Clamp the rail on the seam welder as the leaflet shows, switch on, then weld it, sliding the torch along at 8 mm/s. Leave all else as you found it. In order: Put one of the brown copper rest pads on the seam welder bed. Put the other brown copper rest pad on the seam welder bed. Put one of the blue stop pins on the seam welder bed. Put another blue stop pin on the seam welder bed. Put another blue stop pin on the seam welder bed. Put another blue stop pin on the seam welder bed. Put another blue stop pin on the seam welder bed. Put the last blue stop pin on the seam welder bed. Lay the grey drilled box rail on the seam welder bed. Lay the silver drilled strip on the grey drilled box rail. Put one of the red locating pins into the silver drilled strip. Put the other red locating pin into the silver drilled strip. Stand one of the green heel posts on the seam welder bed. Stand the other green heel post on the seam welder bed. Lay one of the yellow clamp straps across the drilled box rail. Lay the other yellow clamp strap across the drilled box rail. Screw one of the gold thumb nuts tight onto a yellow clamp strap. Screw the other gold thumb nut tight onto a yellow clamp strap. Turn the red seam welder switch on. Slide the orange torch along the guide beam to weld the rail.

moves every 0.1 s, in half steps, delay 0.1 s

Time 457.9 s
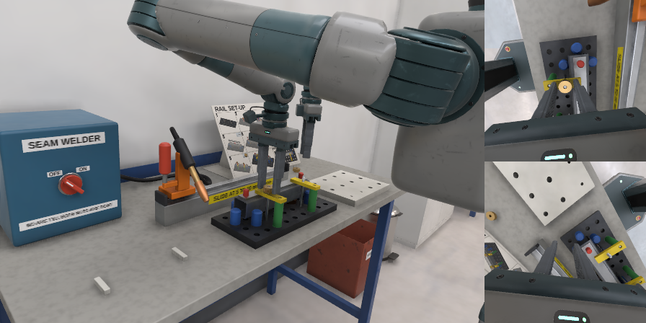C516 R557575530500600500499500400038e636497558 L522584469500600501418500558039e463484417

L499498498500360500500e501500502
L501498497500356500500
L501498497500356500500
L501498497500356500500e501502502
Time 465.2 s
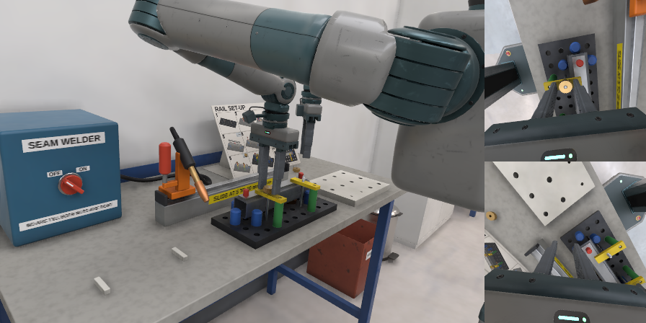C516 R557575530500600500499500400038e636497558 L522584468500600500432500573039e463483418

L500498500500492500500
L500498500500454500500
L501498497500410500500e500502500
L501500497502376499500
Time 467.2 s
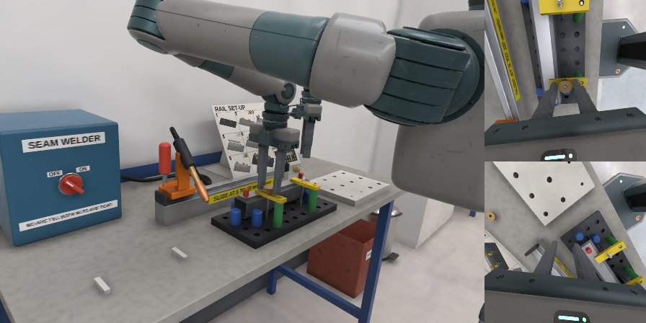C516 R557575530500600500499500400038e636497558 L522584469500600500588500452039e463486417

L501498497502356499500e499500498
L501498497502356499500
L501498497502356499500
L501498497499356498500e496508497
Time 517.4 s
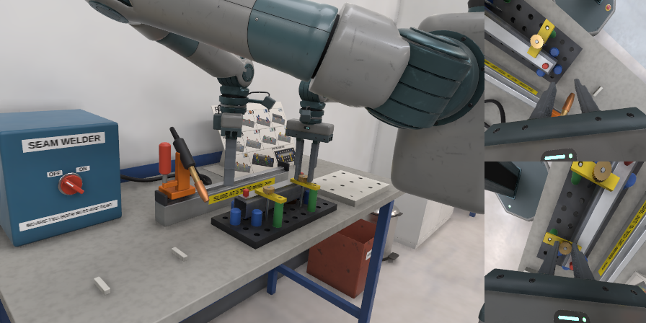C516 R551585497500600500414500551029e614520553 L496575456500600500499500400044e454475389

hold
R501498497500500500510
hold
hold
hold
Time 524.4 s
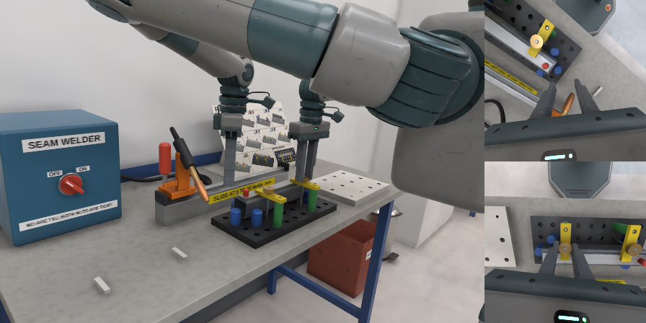C516 R551585497500600500415500448029e613516554 L496575456500600500499500400044e454475389

R501498497500644500500
R502498499500636500500
R502498499500598500500
R502498499501556502500e503502501
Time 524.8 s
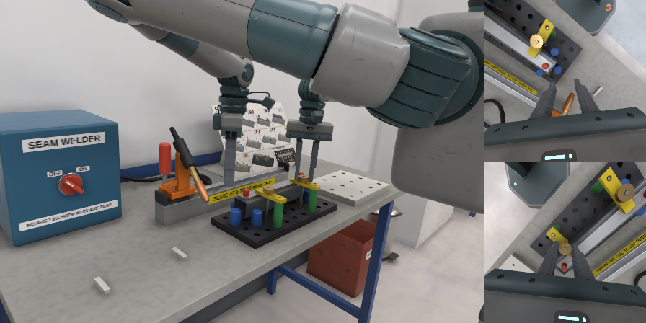C516 R551585497500600500405500532030e614519553 L496575456500600500499500400044e454475389

hold
R502500499500506500500
hold
hold
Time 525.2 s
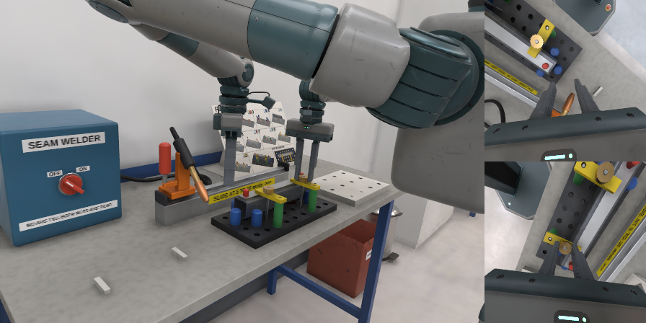C516 R551584497500600500412500547028e614519554 L496575456500600500499500400044e454475389

R501498497500500500515 L491472495500500500492e499480489
R501494497 L476446491501500502500
R501474497 L442434481507500506500
R504454498 L411442471511500510500
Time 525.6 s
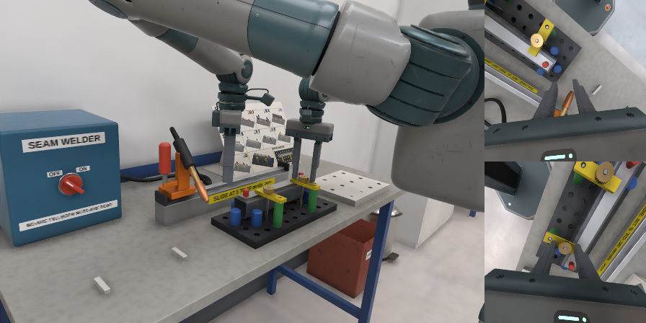C516 R551584497500600500412500547043e614517553 L493570455499600500499500400036e454471385

R510434506 L383454463515500513500
R522428518 L368462459514500516500e491502383
R550444545 L364466456514500516500e495506383
R575464570 L365466458515500517500
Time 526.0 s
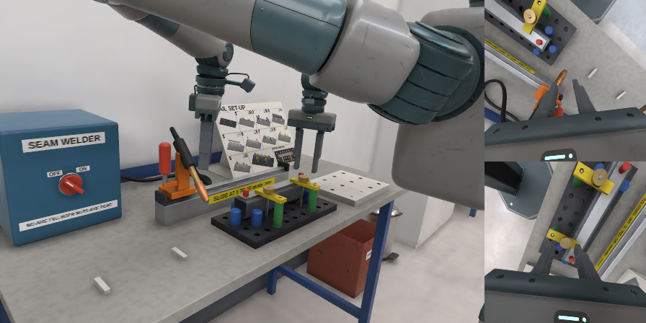C516 R553574498500600500412500547043e618511555 L474562450493599508499508400036e453471365

R596480590 L366466460515500517500
R601486596 L366464460515500517500
R604488597e656482503 L363466459515500517500e509522407
R603490595 L363468459515498517500e511522415
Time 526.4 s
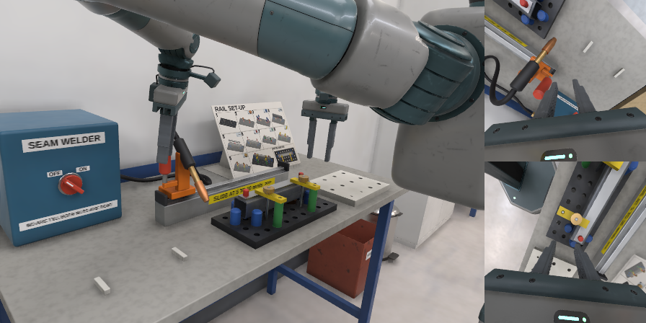C516 R565571511499600500412500547043e636509558 L455558444485598516497516401036e453473351

R603488595 L370474460514498516500e510524429
R602488598 L380482462514498516500e509530436
R602488598 L407496471517500516500e509530445
R601490596 L431508480518500520500
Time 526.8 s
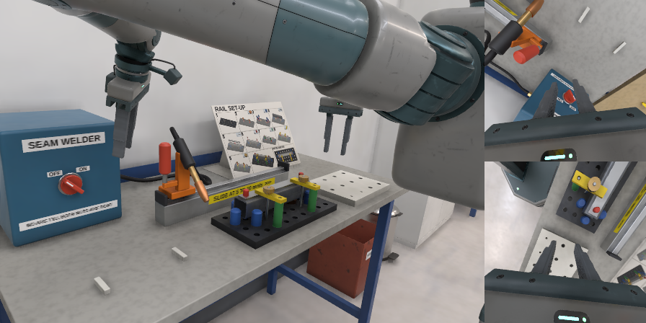C516 R584569529499600500412500547043e668505555 L430553437476594525496525403036e455479334

R595498588 L453516489523500525500
R582510576 L463520496530500530500
R556528553 L469524499533500533500
R532540529 L473528499536500534500
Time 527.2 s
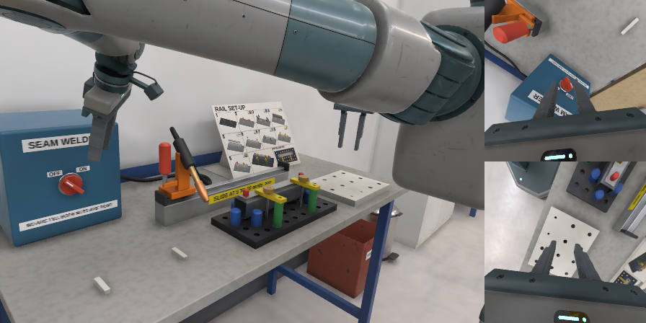C516 R598569543499600499412500547043e685505548 L421556435464586537492537407036e457486325

R512534512 L479532501537500536500
R504520503 L482536500537500536500
L485538501537500536500
L487536500536500534500
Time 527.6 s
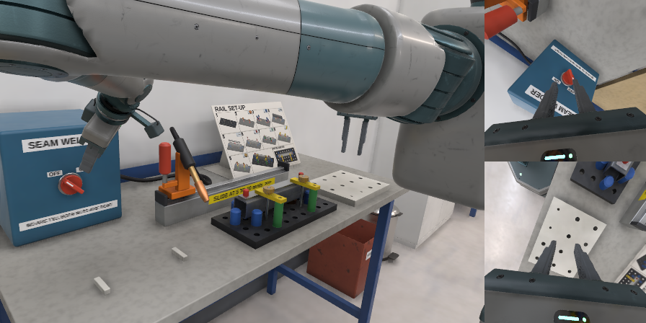C516 R601575546500600500412500547043e686506548 L417562435448568552483552416036e460496317

L487536500536500534500
L488536499534502535500
L488536499535502537500
L488534499535502537500
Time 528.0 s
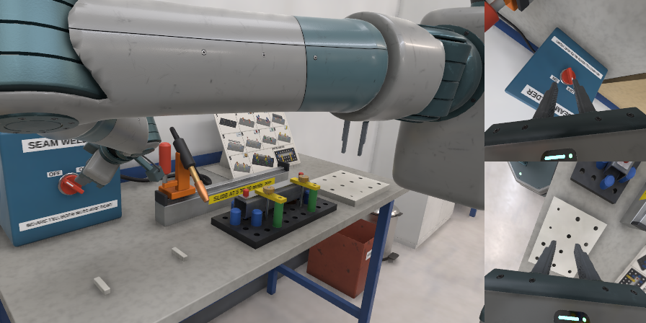C516 R601575546500600500412500547043e686506548 L415568435438548562474562426036e461503315

L490534498537502536500
L490532498537502536500e488560539
L492534497536500534500
L496530500533502533500
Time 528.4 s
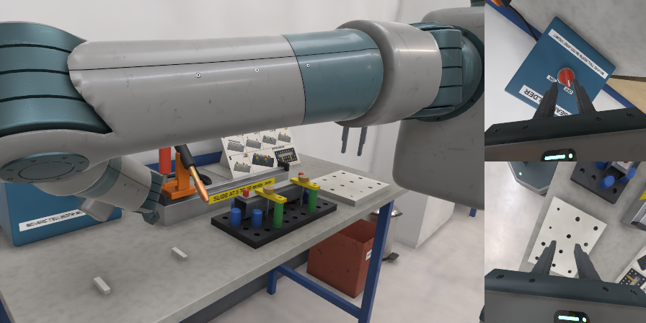C516 R601575546500600500412500547043e686506548 L412574435431522569461569439036e461512317

L499522498525502524500
hold
L504500498507500506500
hold
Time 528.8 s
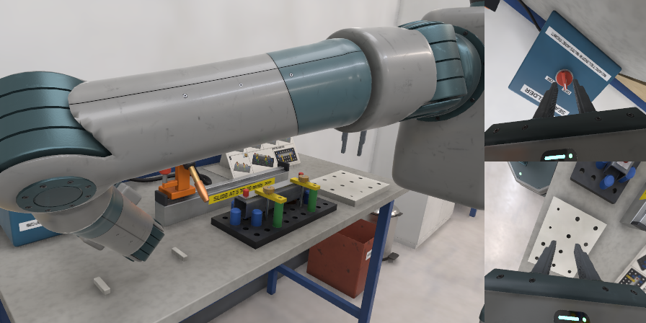C516 R601575546500600500412500547043e686506548 L411579435430501572450570450036e459521323

hold
R502498499
L494498507
L480496523
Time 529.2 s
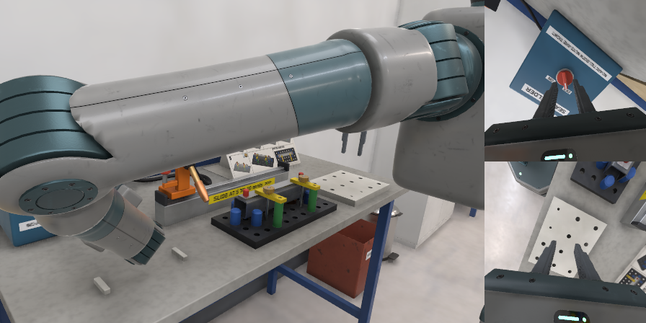C516 R601575546500600500412500547043e686506548 L412579435430500571450571451036e459521324

L468496535
L465496539
L467498533
L473496531
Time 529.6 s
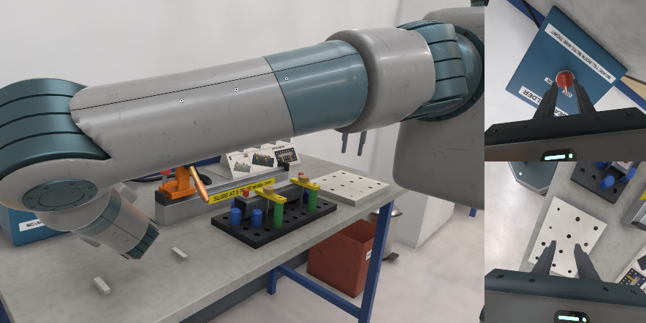C516 R601575546500600500412500547043e686506548 L407579439430500571449571451036e458522327

L477496522
hold
L495498504
hold
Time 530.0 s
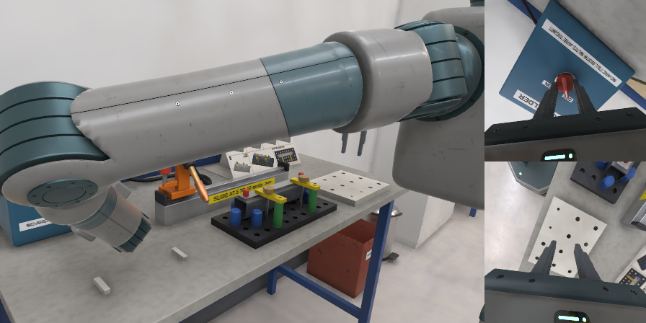C516 R601575546500600500412500547043e686506548 L403578444430500572449571451036e456523331

hold
hold
hold
L502498499
L503498501
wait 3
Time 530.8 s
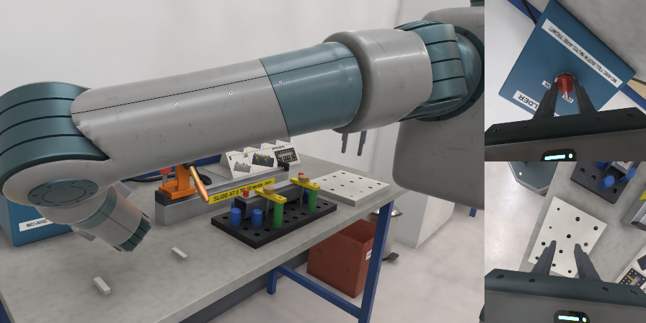C516 R601575546500600500412500547043e686506548 L403578444430500571450571451036e456523331

L502498499500500500464
hold
hold
hold
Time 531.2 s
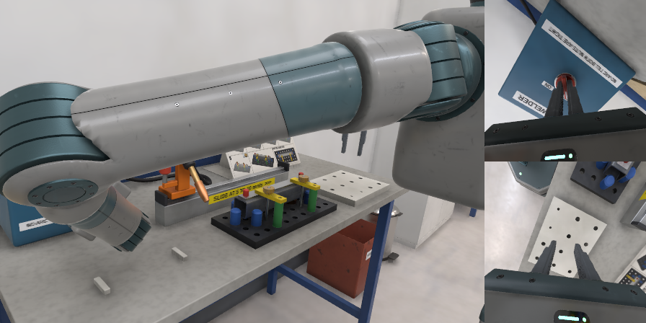C516 R601575546500600500412500547043e686506548 L403579444430500571450571450010e456523331

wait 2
L502496499497500504500e495494509
L502496499483500519500
L502496499462500540500
L502496499447500556500
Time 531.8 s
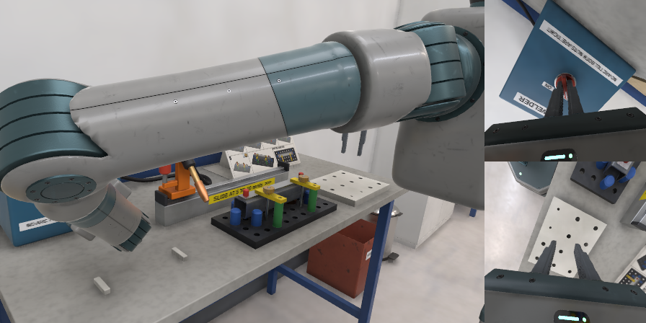C516 R601575546500600500412500547043e686506548 L403579444430500571446566447010e456522332

L502496499440500564500e492488517
L502496499438500565500
L502496499436500566500
L503496501436500566500
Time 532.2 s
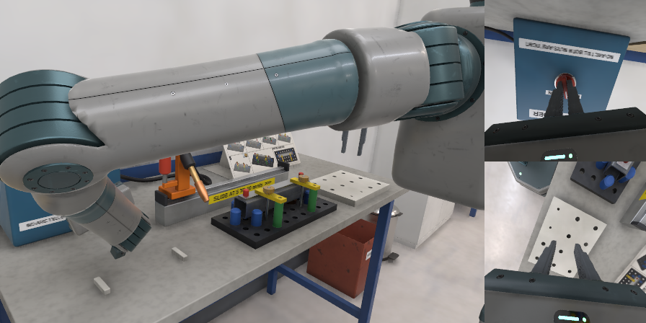C516 R601574546500600500412500547043e686506548 L403579444430500571431522432010e455520334

L503496501436500566500
L503496501436500566500e498500505
L504496500436500566500
L504496500436500566500
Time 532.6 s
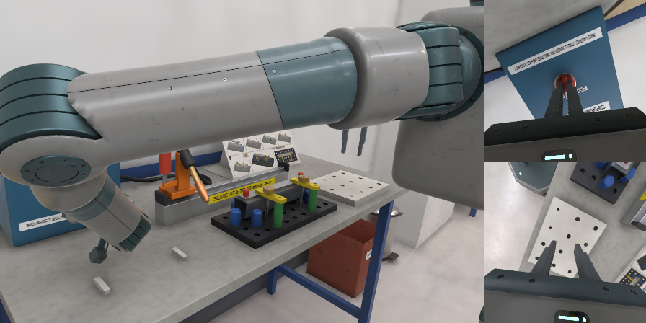C516 R601575546500600500412500547043e686506548 L403579444430500571434464434010e455519335

L504496500440500564500e499500503
L504496500456500547500
L504496500475500527500
hold
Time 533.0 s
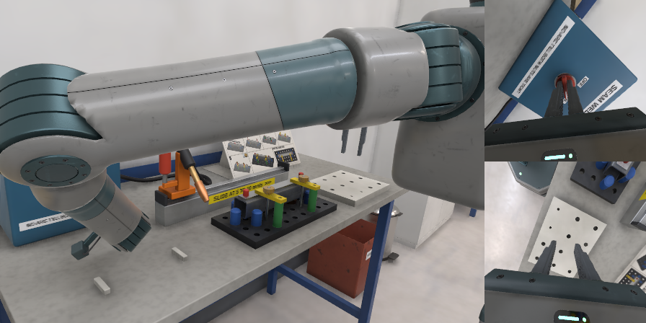C516 R601574546500600500412500547043e686506548 L403579444430500571448431449010e454519335

hold
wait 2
L504496500500500500536
hold
hold
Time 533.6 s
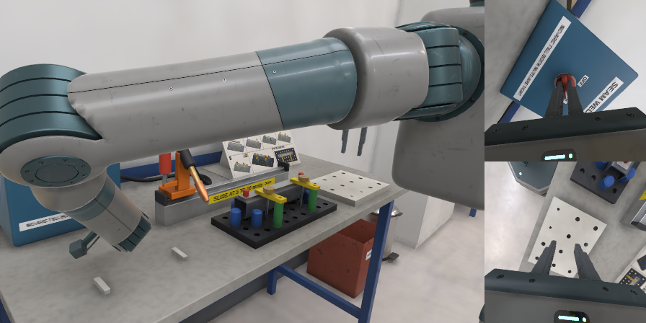C516 R601574546500600500412500547043e686506548 L403579444430500571450429450014e454519335

L502500499
L509500491
L527498472
L539494461500498496500
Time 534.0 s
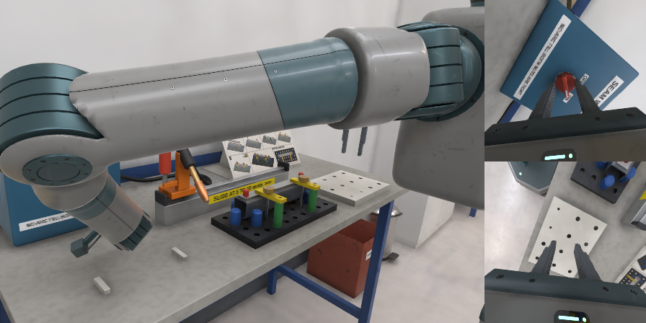C516 R601575546500600500412500547043e686506548 L403578444430500571450429450046e454519335

L540486463501494488500
L533478476502488477500
L522472490502484468500
L517470499504480461500
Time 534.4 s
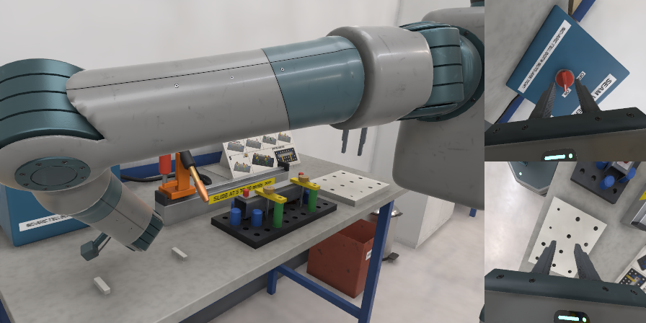C516 R601574545500600500412500547043e686506548 L409577438428504569447432449046e456517329

L517466503504478456500
L519466502503478454500
L518466500503478454500
L521466501502478457500
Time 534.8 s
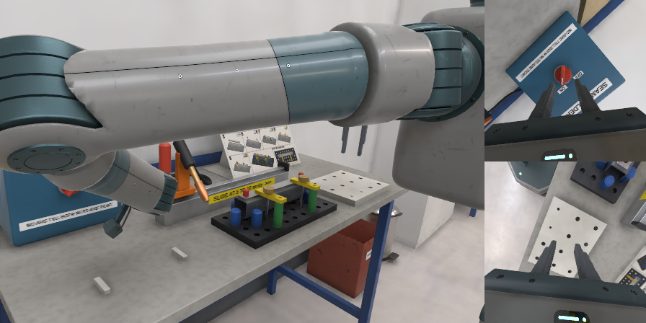C516 R601575546500600500412500547043e686506548 L412572439423521560440447440046e456512327

L521466501502478457500
L521466503501478455500
L521466503503478454500
L523466502503478454500
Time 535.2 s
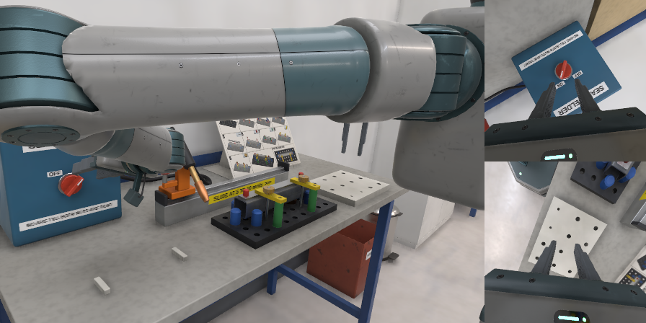C516 R601575546500600500412500547043e686506548 L415566439424542550436466431046e455505328

Re496500502 L523466502503478454500e492454521
L525466501501478455500
L523466502501478455500
L526466503502478457500
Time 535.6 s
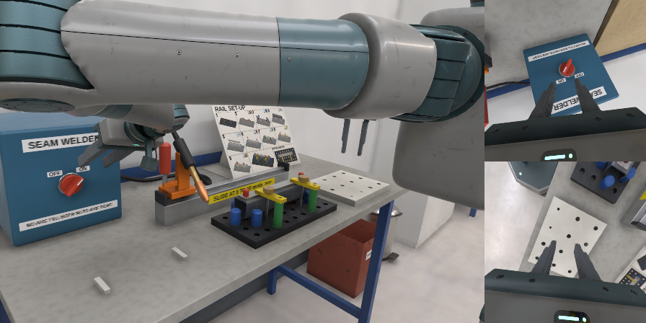C516 R601575546500600500412500547043e686506548 L418561440430557542438481424046e455500330

L526466503504478456500
L527464505503478454500
L526464503503476454500
L529464506501478455500
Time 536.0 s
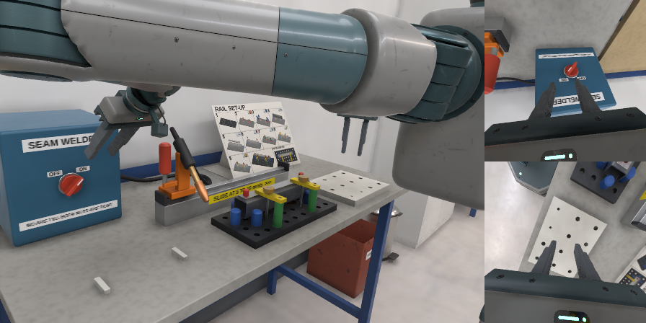C516 R601575546500600500412500547043e686506548 L422556440441573535446497416046e454494333

L530468508501478455500
L531470510501478455500
L532474511503478454500
L533476513503474459500
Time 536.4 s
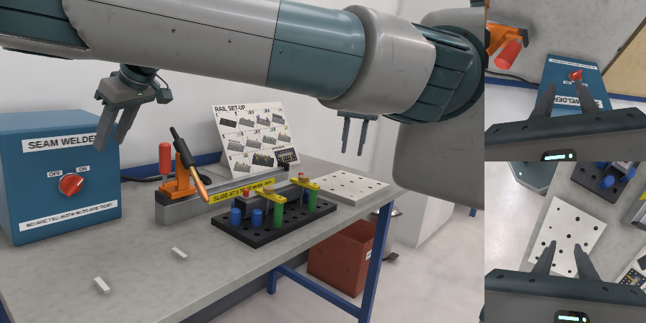C516 R601575546500600500412500547043e686506548 L427550442460587529460512409046e453488338

L533478513502468466500
L531480514498464472500
L532482516496458478500e492476553
L531484519495456480500e492474559
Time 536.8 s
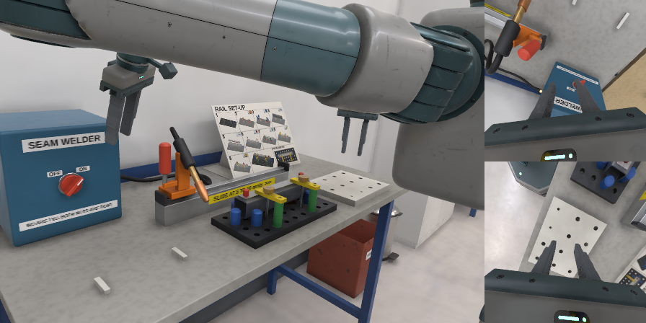C516 R601575546500600500412500547043e686506548 L432547444472593525477519405046e452486342

L531488519496454482500e494474563
L533490522496454482500
L534494521496454482500
L537496522494454483500
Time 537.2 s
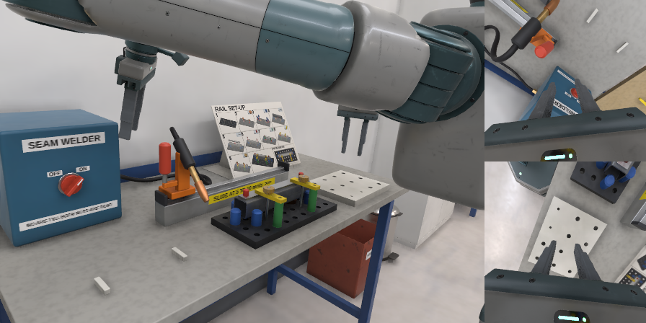C516 R601575546500600500412500547043e686506548 L437545448479596515508517402046e451481354

L536498525494454483500
L536498525494454483500
L537498527496454482500
L539498526496454482500
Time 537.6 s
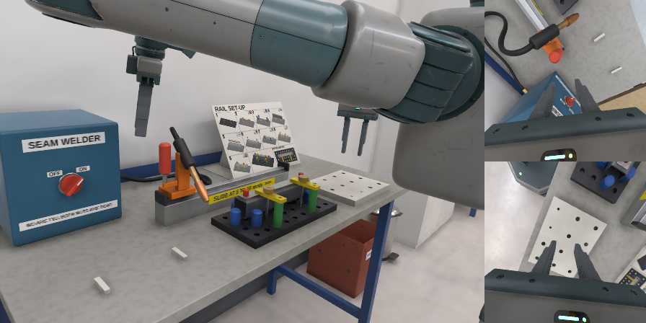C516 R601575546500600500412500547043e686506548 L442545452484598508531513406046e450480361

L539496526496454482500e503488554
L536498525494454483500
L536500525494454483500
L533506524496462486500
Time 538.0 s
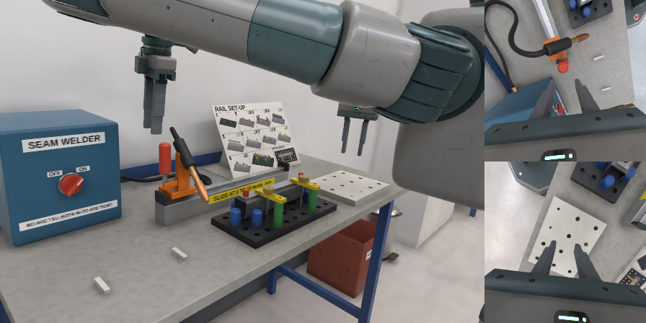C516 R601575546500600500412500547043e686506548 L448545457493600502556506417046e451478370

L531518523498474490500
L526522518
hold
L509508505
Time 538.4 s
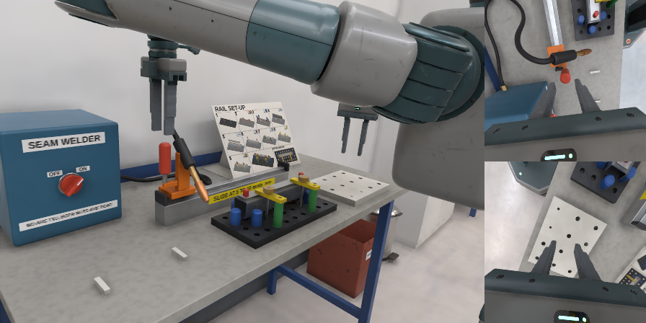C516 R601575546500600500412500547043e686506548 L453547461500600499570500429046e451479376

L502502499
hold
hold
hold
hold
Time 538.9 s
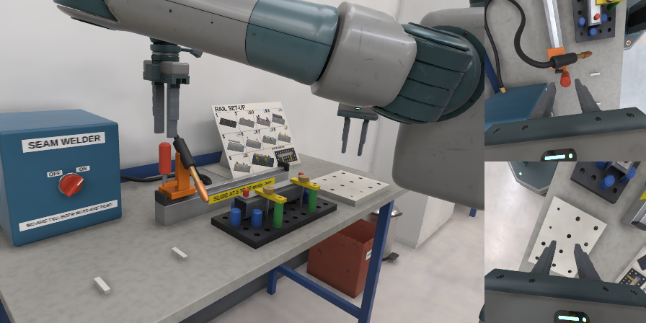C516 R601575546500600500412500547043e686506548 L454548462500600500570500429046e451479377

hold
L500498496
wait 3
L501520497
L500542496
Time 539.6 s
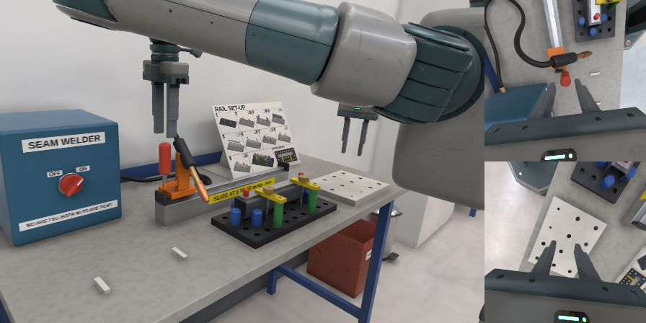C516 R601575546500600500412500547043e686506548 L454548462500600500570500429046e451479376

L500560496
L500562496e495528504
L501560497e496524506
L501552497
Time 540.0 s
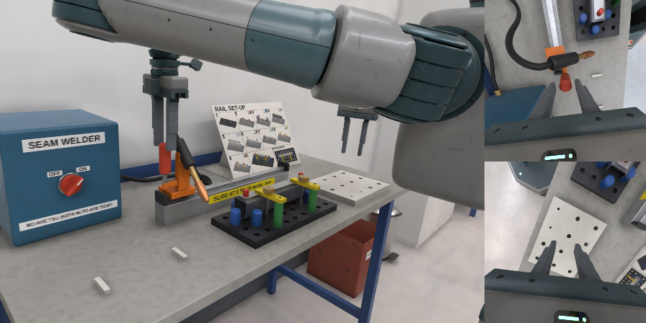C516 R601575546500600500412500547043e686506548 L454558461500600500570500429046e450483376

L502534499
L501518497
hold
hold
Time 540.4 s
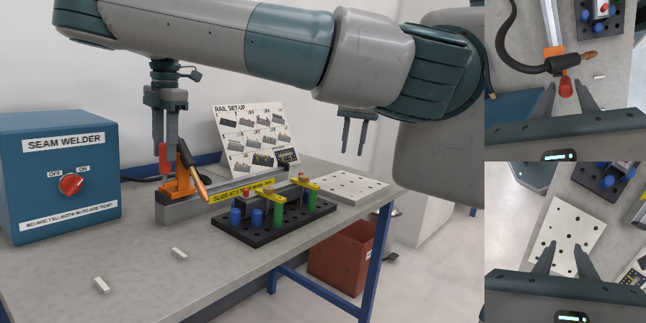C516 R601575546500600500412500547043e686506548 L454564461500600500570500429046e450486377

L501498497
hold
L501498497502500499460
L501498497502500499460
L501498497500500500471
